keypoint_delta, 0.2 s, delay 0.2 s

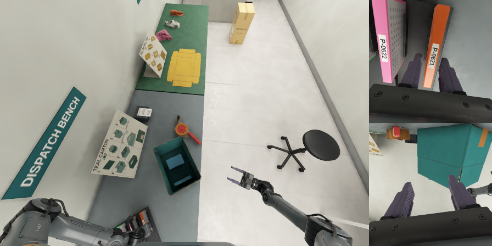R 305 874 57, -91 7 41, -38 25 -89, 64. L -225 922 -234, 0 100 0, 88 0 48, 34. Base. Head 0 64. Camera 1003, 0 90 44, 100 0 0

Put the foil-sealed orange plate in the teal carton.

R500500500 L500500500495500497505500503 B500500500
